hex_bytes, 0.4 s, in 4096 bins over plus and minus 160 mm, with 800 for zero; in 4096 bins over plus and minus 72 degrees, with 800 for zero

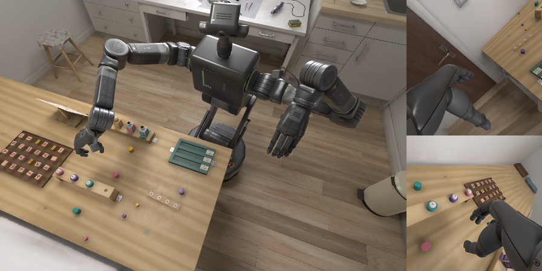R -439 759 406, 0 100 1, -99 0 -14, 46, tips 15 16 124, 24 77 125, 7 77 125, -10 41 65, -22 39 60. L 260 566 363, 0 100 0, 50 0 87, 96, tips 15 12 123, 21 -106 124, 4 -106 125, -13 -107 122, -28 -104 102. Base. Camera 901, 2 84 55, 100 -2 0

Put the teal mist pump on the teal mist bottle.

C0E9749127FD802469844800800800800800800800800800800800800800800800800800800800800800000800800800800800800800800800800800800800800800800800800
